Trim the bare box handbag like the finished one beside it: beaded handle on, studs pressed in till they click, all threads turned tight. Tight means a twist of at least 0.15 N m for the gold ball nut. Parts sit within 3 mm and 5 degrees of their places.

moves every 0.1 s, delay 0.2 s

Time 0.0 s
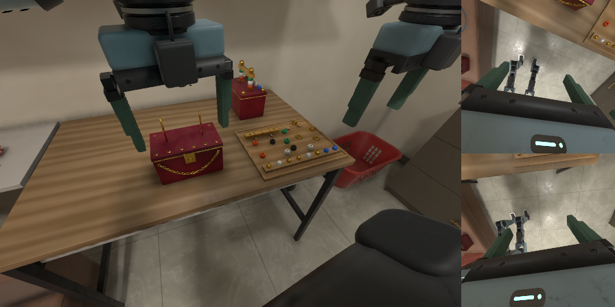C543 R564543317499600501590500543110e628505277 L485542303501600501590499544110e427503256 E473543

hold
R500498500 L500498500
R500492499e501496502 L500491499e499502504
R500484499e502490503 L500483499e499500506
R500477500501500500500e501483501 L501477500501500500500e501493504
R500473500501500500500e500479499 L501473500e504489502
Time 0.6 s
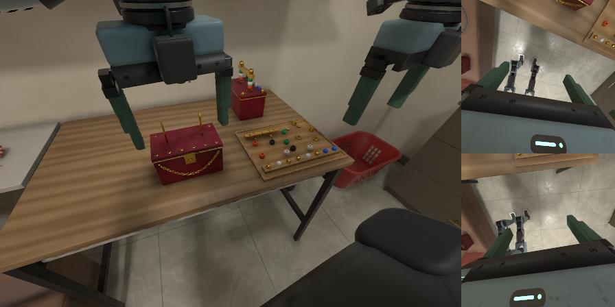C543 R564542318499600501590500543110e628506279 L485541304501600501590499544110e426506258 E473543

R501475499e500478498 L500475499e504486501
R500480499e501478498 L500480499e503485500
R500480500e500477497 L500479500500500501500e504483499
R500480500e500478497 L500480500e504483498
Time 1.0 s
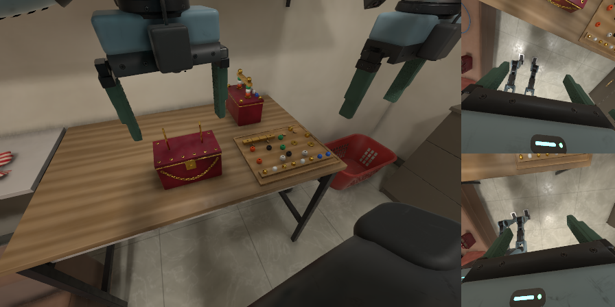C543 R562541320499600502590500543110e626507281 L483540307501600502590499544110e426510261 E473543

R500481500e501479497 L501482500501500500500e503484498
R500482500501500501500e501478497 L501482500e502485497
R500480500e501475495 L500480500e504483496
R500482500500500500500e499474496 L500482500e504483496
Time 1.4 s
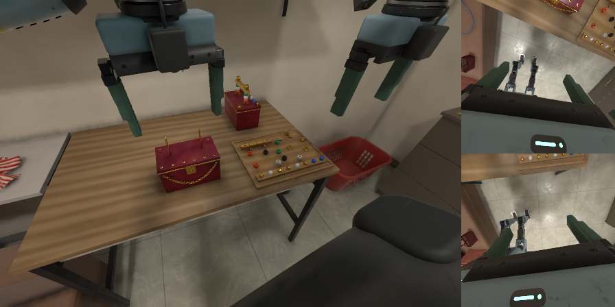C543 R561542324499600502590500543110e624506284 L482541310500600503590499544110e426512264 E473543

R500486501499500499500e498475498 L499486500499500500500e504486496
R500491502e499476498 L499492502e504489496
R499498502499500500500e499487500 L499499503499500499500e502498499
R499503501 L500503501
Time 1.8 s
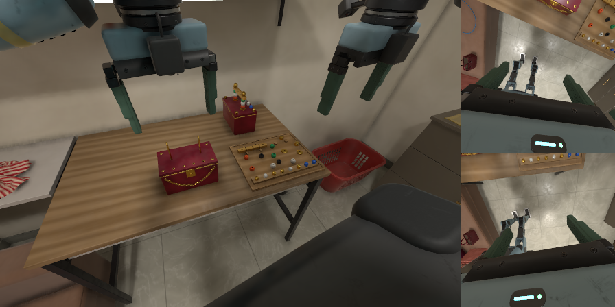C543 R558546331499600502590500543110e621506288 L478545317500600502590499544110e425517268 E473543

L499504501499500500500
hold
R501497499500500500500 L501497499
L500498498
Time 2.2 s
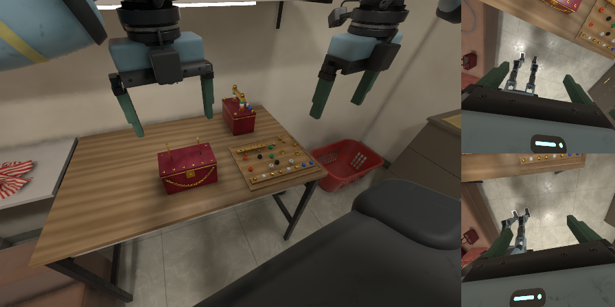C543 R557548332499600501590500543110e620506289 L478547318501600500590499544110e425519269 E473543

L492500492e488493493
L483501483e475485484
L475501473e466478475
L469502467e460481470
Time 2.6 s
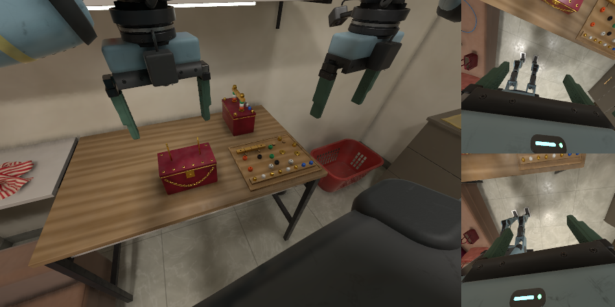C543 R557548332499600500590501543110e620506289 L474548314501600501590499544110e419516266 E473543

L466502464e458492470
L466502463
L466502463
L465503463
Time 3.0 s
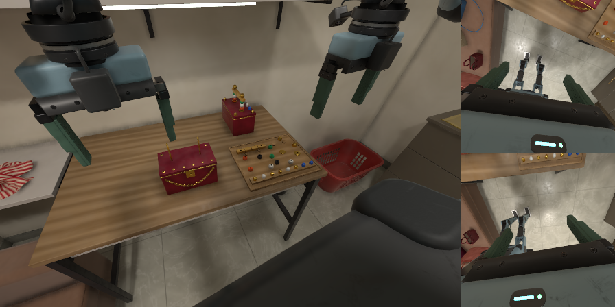C543 R557548332499600500590501543110e620506289 L460549299501600501590499544110e400511253 E473543

L465503463e465506465
L465502463e468506463
L465502463e470509461
L465503463e472512460
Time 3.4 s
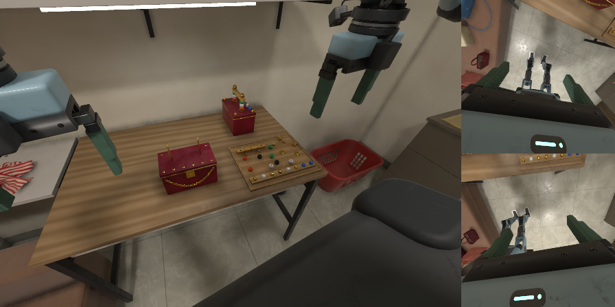C543 R557548332499600500590501543110e620506289 L444551283501600501590499544110e384514238 E473543

L465502463e475512457
L465502463e477514455
L466503464e481515455
L467503465e484516454
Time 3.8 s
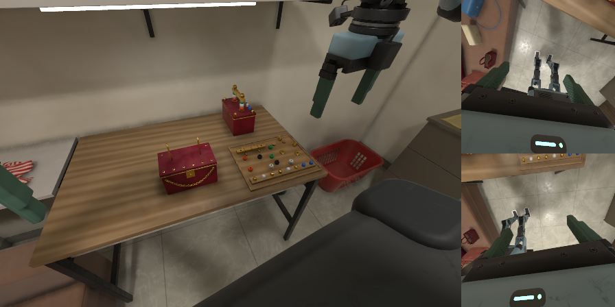C543 R557548332499600500590501543110e620506289 L428552267501600501590499544110e372520219 E473543

L470502467e488515455
L473502471
R500500500 L478502477
L483502482
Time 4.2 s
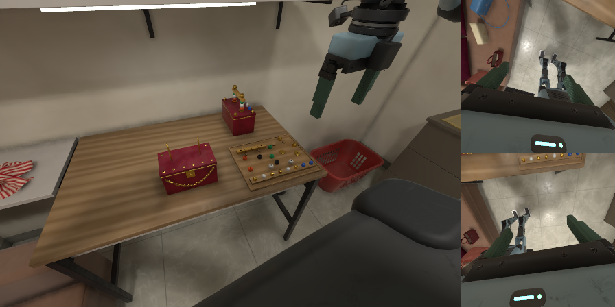C543 R557548332499600500590501543110e620506289 L414553252501600501590499544110e366527200 E473543

L487501487
L492500492
L496500496
hold
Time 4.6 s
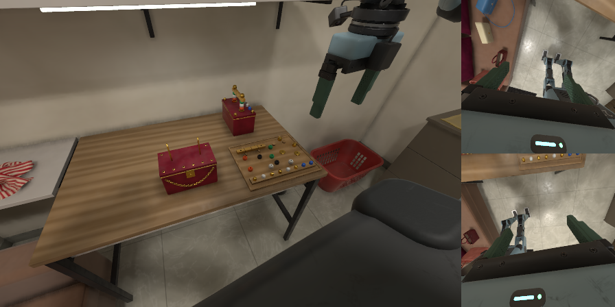C543 R557548332499600500590500543110e620506289 L408554246501600501590499544110e365531191 E473543

hold
hold
B506497500
B516492501
B528487502
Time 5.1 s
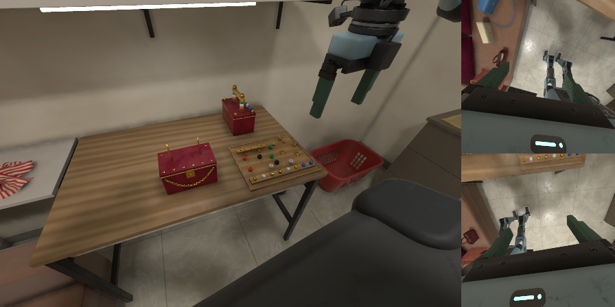C543 R557548332499600501590500543110e620506290 L408554246500600501590499544110e365531192 E473543

B538482502
B547477503
B552474503
B555474503
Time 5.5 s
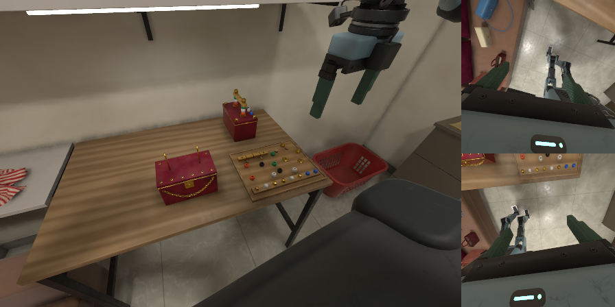C543 R557548332499600501590500543110e620506290 L408554246500600501590499544110e365531191 E473543

B554474503
B551476503
B544479503
B536483502
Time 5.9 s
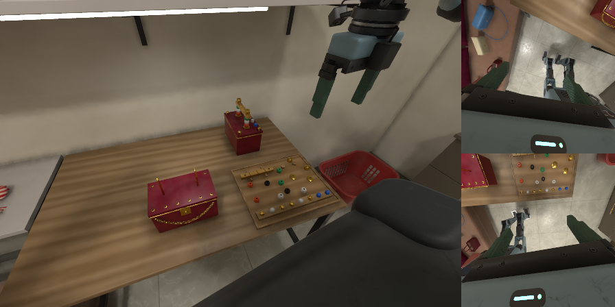C543 R557548332499600500590501543110e620506289 L408554246500600501590499544110e365531190 E473543

B526487501
B514493501
hold
hold
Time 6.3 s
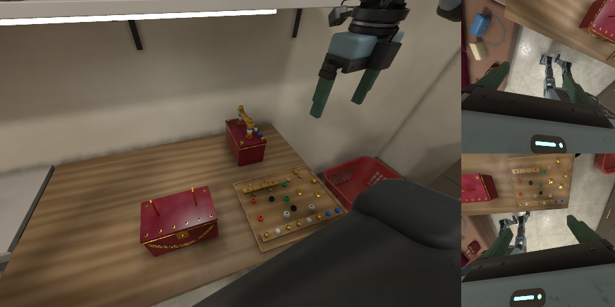C543 R557548332499600500590501543110e620506288 L408554246500600500590500544110e365531190 E473543

hold
hold
hold
hold
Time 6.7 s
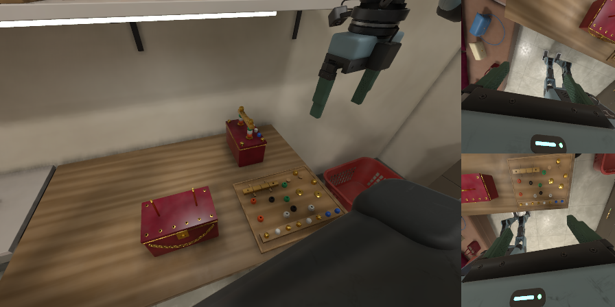C543 R557548332499600501590500543110e620506290 L408554246500600501590499544110e365531191 E473543

hold
hold
E507498
E529492
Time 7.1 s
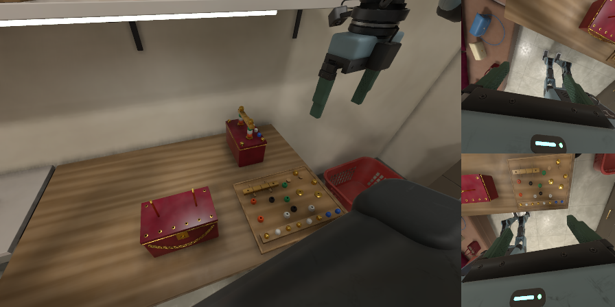C543 R557548332499600501590500543110e620506290 L408554246500600501590499544110e365531191 E473543

E556484
E574479
E570480
E546487
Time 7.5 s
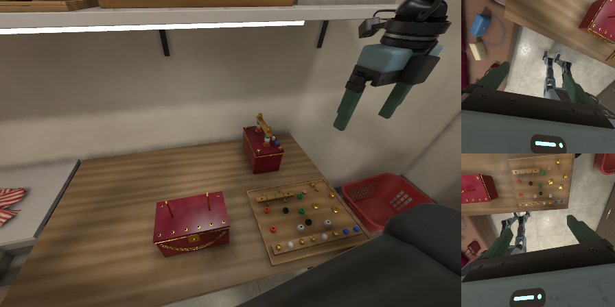C540 R576549319499600501597500525110e629507265 L413555263500600501597499526110e360532217 E484540

hold
hold
hold
hold
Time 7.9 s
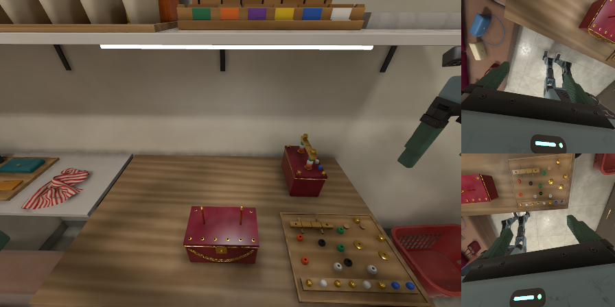C538 R589550305499600501600500510110e634508244 L420556276501600501599499511110e360533238 E493537

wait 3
R503504502500501500500
R510511508501503501500
R519521514502505502500
R528533518502507502500
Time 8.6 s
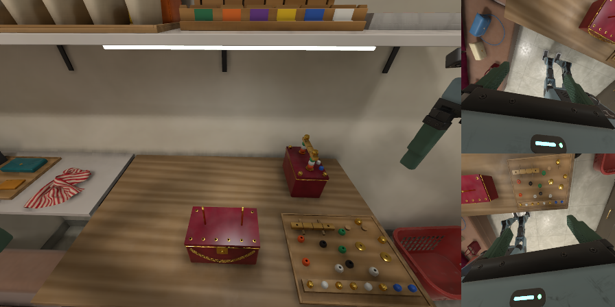C537 R590551306499600501600501508110e635510244 L420556276501600501599499510110e361533239 E493537

R535545520502508502500
R539556520501509501500
R540567516501509500500
R538575511500509500500e513547496
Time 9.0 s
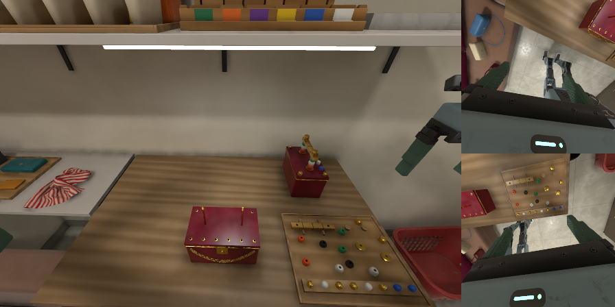C538 R603568314496600504600504497110e641525244 L420556276501600501599499510110e360533239 E493537

R534578505499508499500
R527576498499505498500
R520572493498503498500
R513562492498502498500
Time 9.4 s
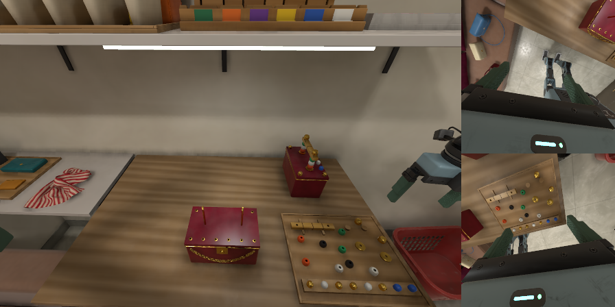C538 R619601318497600503599503484110e646547243 L420556276501600501599499510110e360533239 E493537

R508548492499501497500
R503532494499500498500
R501515497
R501504499
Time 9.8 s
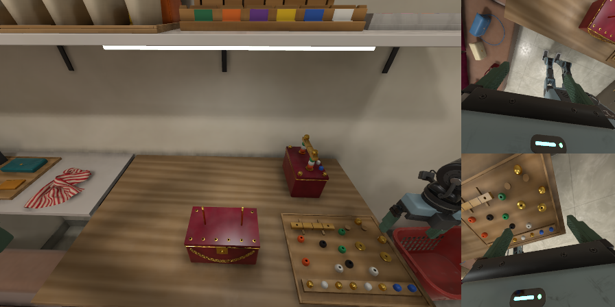C538 R625626314500600500598500482110e646559241 L420556276501600501599499510110e360533239 E493537

hold
hold
hold
R501510500500501500460
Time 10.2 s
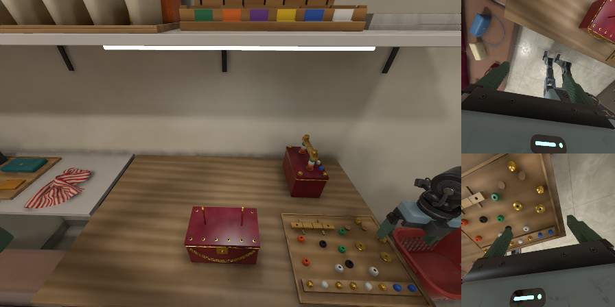C538 R625628314500600500598500482110e646560241 L420556276501600501599499510110e360533239 E493537

R502521499500501500460
R503527499500501500460
R504528500500501500460
R503525500501501500460
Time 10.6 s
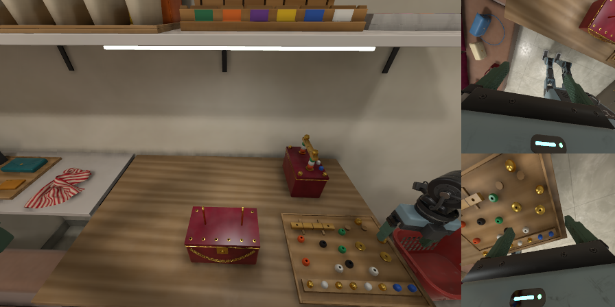C538 R625634314500600500598500481087e645566240 L420556276501600501599499510110e360533239 E493537

R501520499501500500470
R501514499
R500508500
R500504500
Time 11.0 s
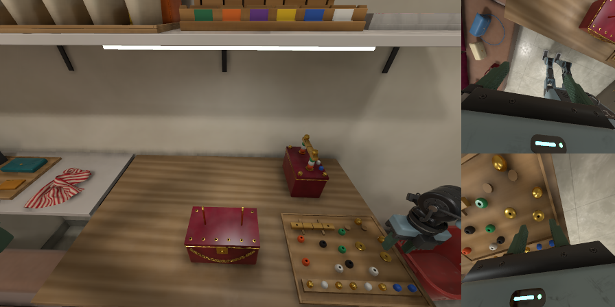C538 R626644314500600500598500480036e643572240 L420556276501600501599499510110e360533239 E493537

hold
hold
hold
hold
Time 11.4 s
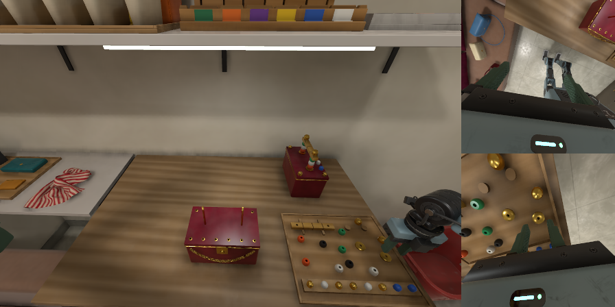C538 R626646314500600500598500480036e643573240 L420556276501600501599499510110e360533239 E493537

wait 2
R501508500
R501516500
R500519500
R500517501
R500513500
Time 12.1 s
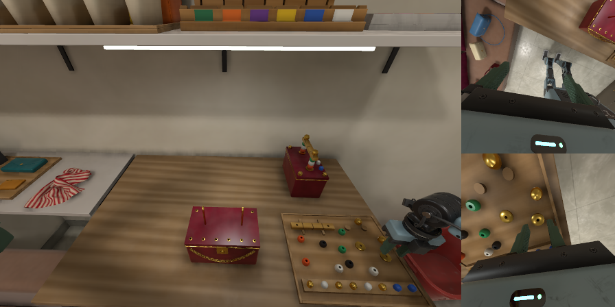C538 R627650314500600500598500480036e642577240 L420556276501600501599499510110e360533239 E493537

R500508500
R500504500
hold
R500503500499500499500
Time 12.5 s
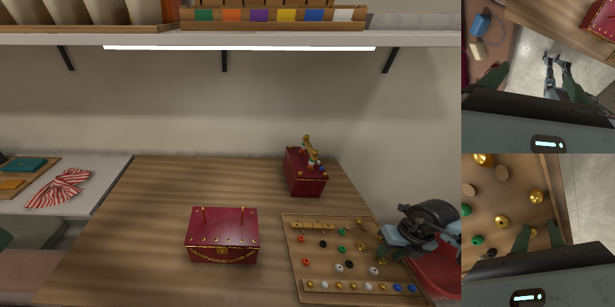C537 R627655314500600500598500480036e641579240 L420556276501600501599499510110e361533239 E493537

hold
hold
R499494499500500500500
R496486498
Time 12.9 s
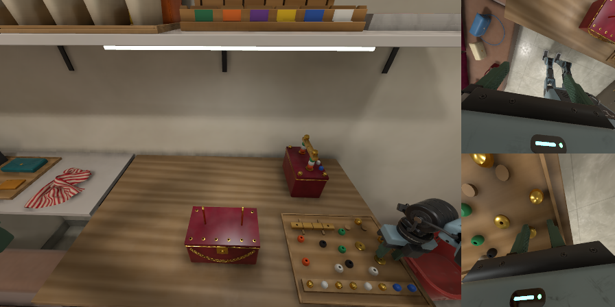C537 R627655314500600500598500480036e641580241 L420556276501600501599499510110e361533239 E493537

R491486497
R486492495
R487497495
R491500496
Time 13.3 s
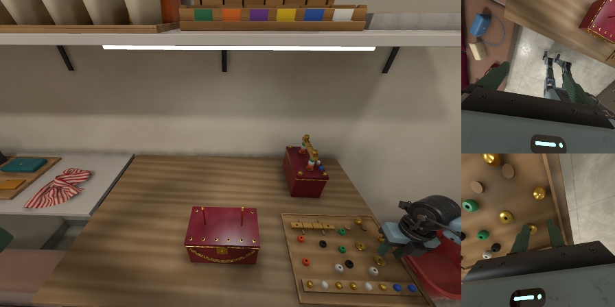C538 R624650313500600500598500480036e642576240 L420556276501600501599499510110e360533239 E493537

R496501498
hold
hold
hold
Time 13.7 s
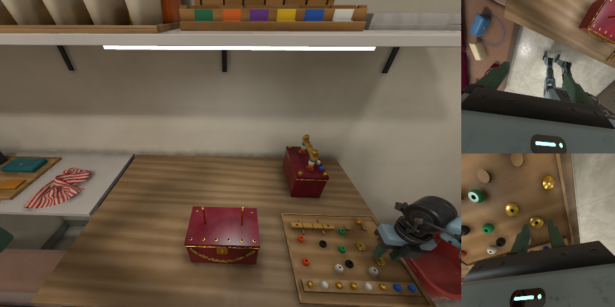C538 R621650311500600500598500480036e642576240 L420556276501600501599499510110e360533239 E493537

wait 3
R497507499501500500500
R496514499
R497514499
R499509500
R500505500
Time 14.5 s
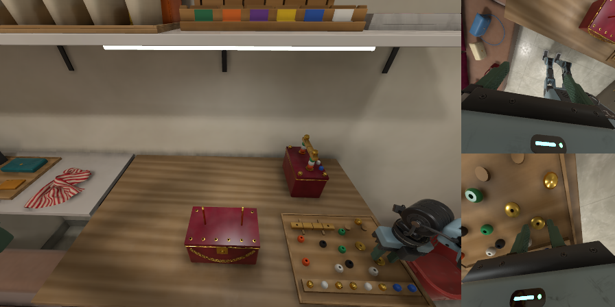C537 R620654311500600500598500480036e641579240 L420556276501600501599499510110e360533239 E493537

R500502500
hold
hold
R500500499500500501464
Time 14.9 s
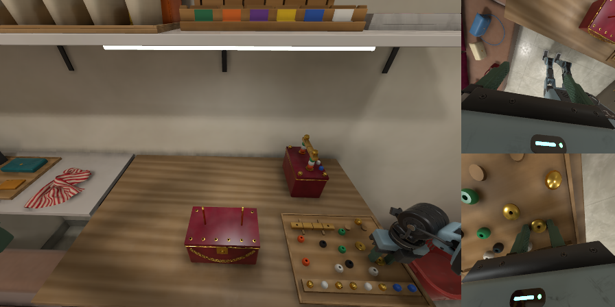C538 R619656311500600501598500480036e641580240 L420556276501600501599499510110e360533239 E493537

hold
R500500500500500500500
hold
R500498500e500502499
R500487500e503494499
